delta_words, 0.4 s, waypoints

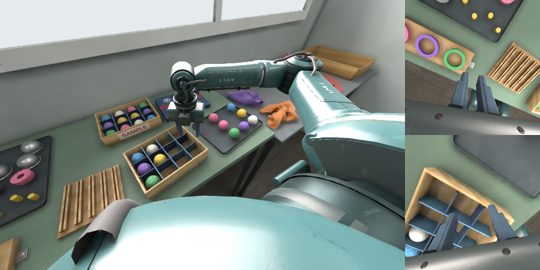R -50 368 343, 0 100 0, 100 0 -8, 52. L -498 231 31, 0 100 0, 66 0 75, 15. Base. Head -29 48. Camera 455, 0 74 67, 100 0 0

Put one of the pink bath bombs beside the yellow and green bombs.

R right 135 down 6 away 99 tipright 1 L right 0 tipaway 0 B500500500 E501500
